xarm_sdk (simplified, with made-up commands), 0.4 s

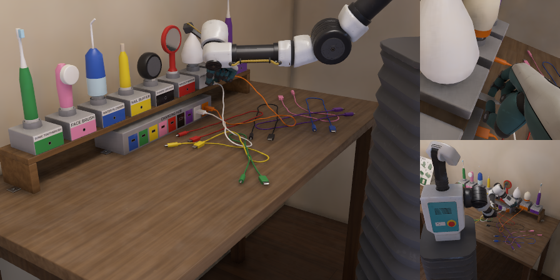R 496 -509 92, 27 -23 -94, -63 -77 0, 0, tips 16 37 106, 19 56 109, 6 45 63, -10 43 56, -22 42 51. Base. Camera 615 1021 533, -7 -92 -38, -100 8 -1
arm.set_servo_cartesian([495.7, -509.4, 92.1, 179.7, -20.7, -39.3])
arm.set_gripper_position(0)
arm.move_thumb(15.5, 36.7, 105.8)
arm.move_index(18.9, 56.3, 108.5)
arm.move_middle(6.3, 45.3, 62.6)
arm.move_ring(-9.9, 43.2, 55.9)
arm.move_little(-22.3, 42.3, 50.9)
base.move(0.0, 0.0, 0.0)

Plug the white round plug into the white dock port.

arm.set_servo_cartesian([493.5, -506.2, 96.6, 179.8, -20.8, -39.2])
arm.set_gripper_position(95)
arm.move_thumb(16.9, 28.2, 106.3)
arm.move_index(17.3, 65.1, 107.5)
arm.move_middle(6.3, 43.8, 68.6)
arm.move_ring(-9.9, 41.2, 58.9)
arm.move_little(-21.3, 39.8, 53.9)
base.move(0.1, -0.1, 0.0)
